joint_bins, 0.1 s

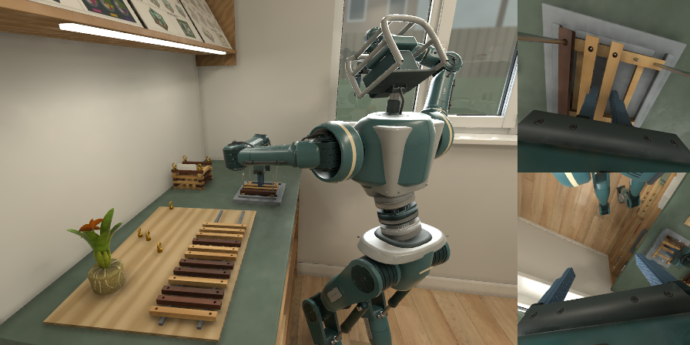R joints 161 39 -112 98 -34 109 -123, 302 -183 457, 0 0 -100, 0 100 0, 110. L joints 80 41 -86 88 -98 87 99, 512 211 50, 0 0 -100, 78 -62 0, 24. Torso joints 384. Base. Camera -574 776 550, 84 -43 -34, -46 -89 -2

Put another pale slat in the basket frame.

128 128 128 128 128 128 128 255 130 128 129 129 129 130 128 69 128 128 128 128
